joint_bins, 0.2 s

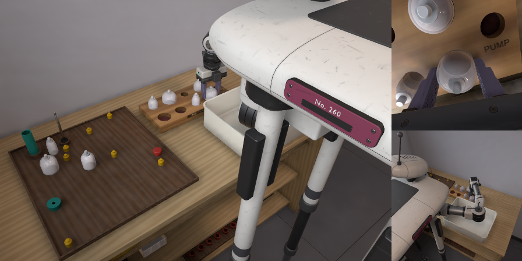R joints 80 93 -92 115 91 -87 42, 649 -172 815, 0 0 -100, -13 -99 0, 52. Torso joints 563. Base. Camera -170 538 1528, 60 -47 -64, -61 -79 1

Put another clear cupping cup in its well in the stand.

128 126 125 128 125 130 128 96 130 128 128 128
